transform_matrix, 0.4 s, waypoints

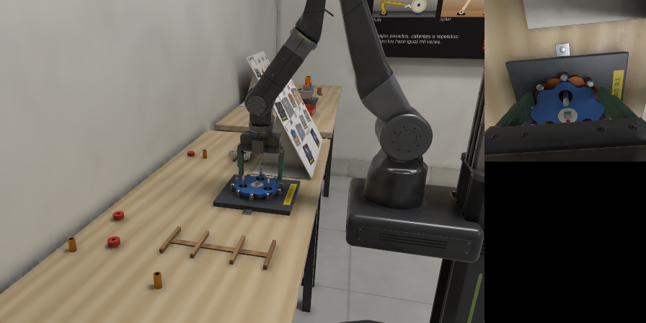R 426 -33 52, 0 0 -100, -100 -1 0, 105. Base. Camera 184 1013 494, 26 -90 -35, -96 -27 0
matrix: 0.013 -1.000 0.002 0.426 -1.000 -0.013 -0.001 -0.033 0.001 -0.002 -1.000 0.052; gripper: 0.105
base: 0.000 0.000 0.000

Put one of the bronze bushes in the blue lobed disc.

matrix: 0.167 -0.986 0.003 0.452 -0.986 -0.167 -0.001 -0.037 0.001 -0.003 -1.000 0.111; gripper: 0.092
